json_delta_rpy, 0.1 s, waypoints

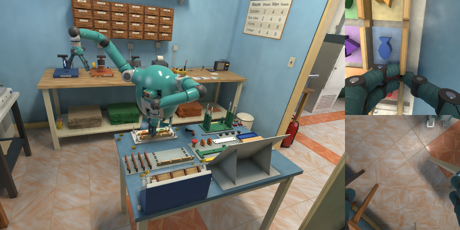R 373 -481 407, 0 0 -100, 0 100 0, 126, tips 0 -75 146, 12 74 147, -12 74 147. L 488 127 55, -4 -7 -100, 81 58 -8, 1, tips 0 8 145, 12 -10 146, -12 -10 146. Base. Camera 1600 472 805, -88 -17 -45, -24 97 9

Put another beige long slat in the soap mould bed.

{"right": {"position": {"x": -0.4, "y": 0.0, "z": 0.6}}, "left": {"position": {"x": 0.5, "y": -0.4, "z": -10.4}, "rotation": {"roll": 1.9, "pitch": 1.3, "yaw": 0.0}, "grip": 0.00, "thumb": {"thumb_x": 0.0, "thumb_y": -18.5, "thumb_z": -10.0}, "index": {"index_x": 0.0, "index_y": 14.3, "index_z": -6.7}, "middle": {"middle_x": 0.0, "middle_y": 14.1, "middle_z": -6.5}}, "base": {"forward": 0.0, "left": 0.1, "turn_left": 0.0}}
